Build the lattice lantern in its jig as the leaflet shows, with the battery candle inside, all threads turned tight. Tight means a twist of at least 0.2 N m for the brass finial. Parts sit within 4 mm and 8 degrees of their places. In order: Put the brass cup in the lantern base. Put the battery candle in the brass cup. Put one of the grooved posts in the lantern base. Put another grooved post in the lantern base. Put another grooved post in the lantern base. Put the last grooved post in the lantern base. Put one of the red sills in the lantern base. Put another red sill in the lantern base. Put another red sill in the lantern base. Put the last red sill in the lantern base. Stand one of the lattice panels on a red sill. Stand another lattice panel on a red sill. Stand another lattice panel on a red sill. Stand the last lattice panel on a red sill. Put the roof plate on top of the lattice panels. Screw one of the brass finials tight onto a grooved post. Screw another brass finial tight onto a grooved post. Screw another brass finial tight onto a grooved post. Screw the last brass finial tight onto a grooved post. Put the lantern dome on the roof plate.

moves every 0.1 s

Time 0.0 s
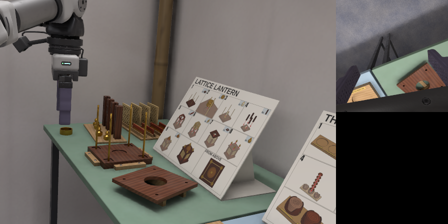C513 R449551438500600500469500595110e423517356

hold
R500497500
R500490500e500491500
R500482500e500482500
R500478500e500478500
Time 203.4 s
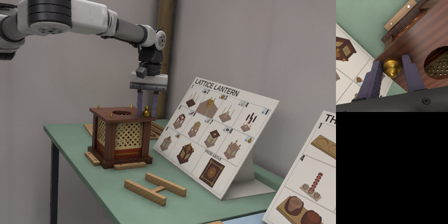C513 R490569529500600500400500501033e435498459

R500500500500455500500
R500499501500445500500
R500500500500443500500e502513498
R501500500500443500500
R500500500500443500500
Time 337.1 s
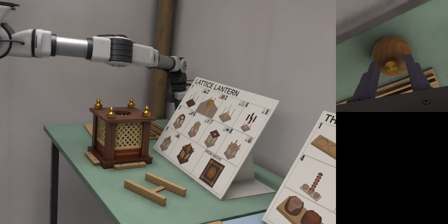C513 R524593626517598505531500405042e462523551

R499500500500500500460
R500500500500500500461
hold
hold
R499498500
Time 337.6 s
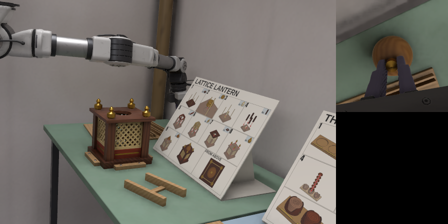C513 R524593627517598505531499405017e462523551

R500489500
R500477500
R499463499
R498454495
R493452487500499500500
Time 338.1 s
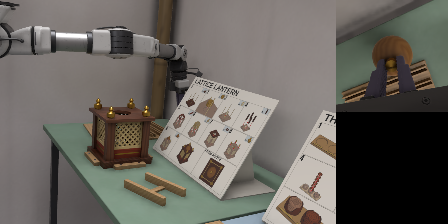C513 R523579626517598505531499405017e463515549

R487456479
R481465469500498501500
R477473462501498501500
R475479458500498501500
R473481457500497501500e496486447
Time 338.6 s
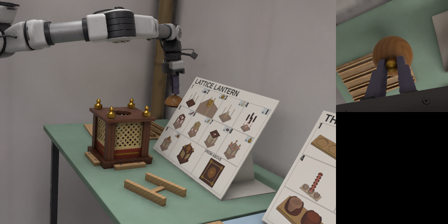C513 R513561608517598506534500406017e465502524

R473482457500497500500
R474482457500497500500
R474482457500497501500
R474482457500497501500
R473482457
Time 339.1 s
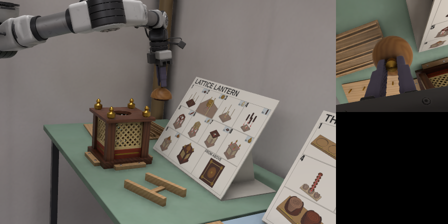C513 R499551585517598507539500408017e458494497

R473482457500498501500
R474482457500497501500
R474482457500497500500
R474482457500497500500
R474482457500497501500
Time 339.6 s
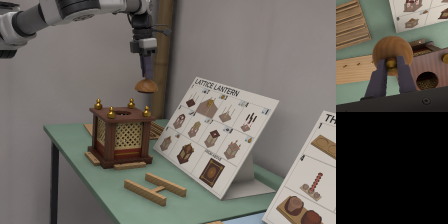C513 R485542561517598508544499410017e444489473

R474482457500497501500e466502462
R474484458e465506463
R474496458500498500500e463510464
R477510462500497500500
R484527475
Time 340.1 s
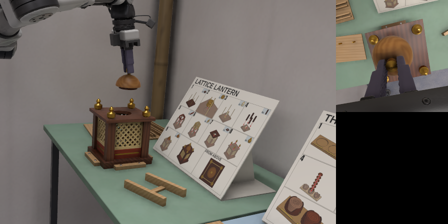C513 R472538539516598508548499412017e426493453

R492539488
R498536497
R500525499
R499512500
hold
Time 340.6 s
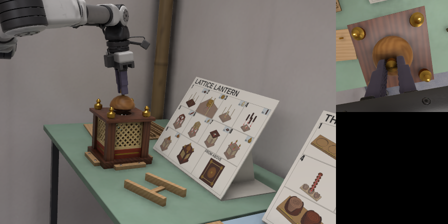C513 R470554535516598508548500413017e424500449

hold
hold
R501504500
R501508500500500501500
R500508500
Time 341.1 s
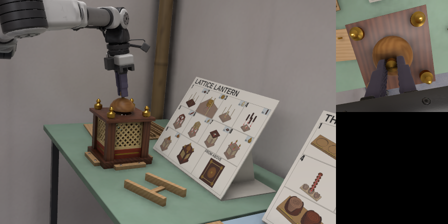C513 R470556535515599508548500412017e424501449

R500506500
R499507500
R499508500
R500505500
hold
hold
R500500500
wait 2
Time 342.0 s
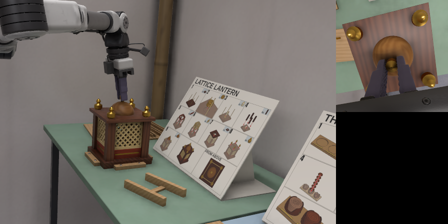C513 R470559535515599508548500413017e424502449

hold
R500500500500500500540
R500500500500500500540
R500500500500500500540
R500500500500500500540
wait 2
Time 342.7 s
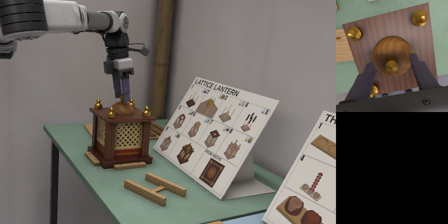C513 R470559535515599508548500413059e424503449

hold
hold
R500496500
R500487499
R499477498
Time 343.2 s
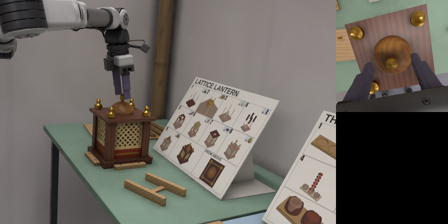C513 R470555535515599508548500413059e424501449

R493467498
R487461497
R483461497
R482465497
R485472497
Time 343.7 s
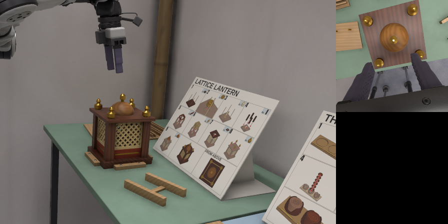C513 R462535534515598508549500413059e418493448

R490481498
R496492499
hold
R500500500
hold
R500500500500501500500
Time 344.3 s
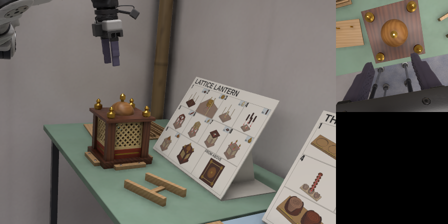C513 R460531533515599508548500412059e416491447

hold
hold
hold
hold
hold
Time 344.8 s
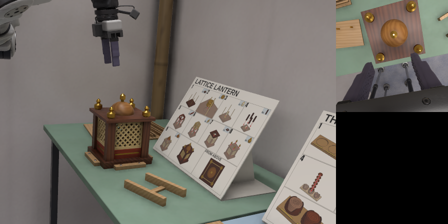C513 R460532533515599508548500412059e416491447

hold
hold
hold
hold
hold
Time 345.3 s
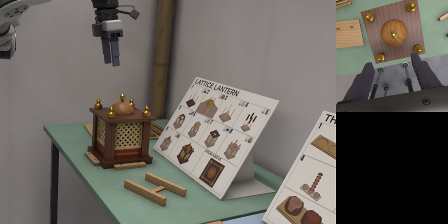C513 R460532533515599508548500412059e416491447

done
